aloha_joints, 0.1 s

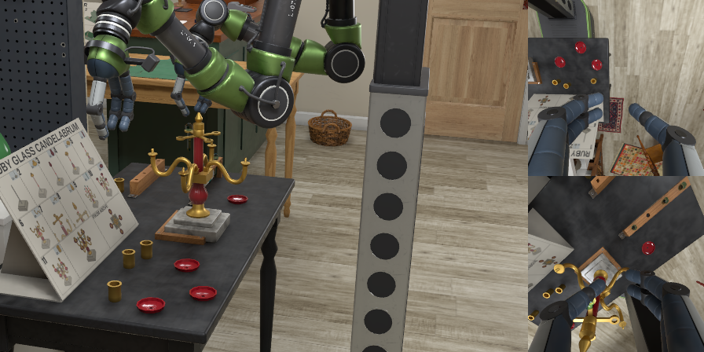R joints -14 -13 127 24 -85 143, 386 -103 1023, -4 -4 -100, -57 -82 6, 27, tips 0 -23 146, 12 21 147, -12 22 146. L joints 43 6 129 -24 -103 -151, 342 524 1141, 1 -3 -100, 9 100 -3, 34, tips 0 26 146, 12 -25 146, -12 -25 147. Torso joints 777. Base. Camera -165 1730 1491, 19 -93 -32, -98 -21 3
[0.758, 0.107, 2.252, -0.425, -1.792, -2.629, 0.27, 0.000, 0.026, 0.146, 0.012, -0.025, 0.146, -0.012, -0.025, 0.147, -0.244, -0.225, 2.215, 0.413, -1.488, 2.496, 0.21, 0.000, -0.023, 0.146, 0.012, 0.021, 0.147, -0.012, 0.022, 0.146, 0.777, 0.000, 0.000, 0.000]

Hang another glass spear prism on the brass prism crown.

[0.757, 0.107, 2.251, -0.426, -1.792, -2.628, 0.27, 0.000, 0.026, 0.146, 0.012, -0.026, 0.147, -0.012, -0.026, 0.147, -0.038, -0.272, 2.174, 0.423, -1.431, 2.414, 0.22, 0.000, -0.023, 0.146, 0.012, 0.021, 0.146, -0.012, 0.022, 0.146, 0.777, 0.000, 0.000, 0.000]
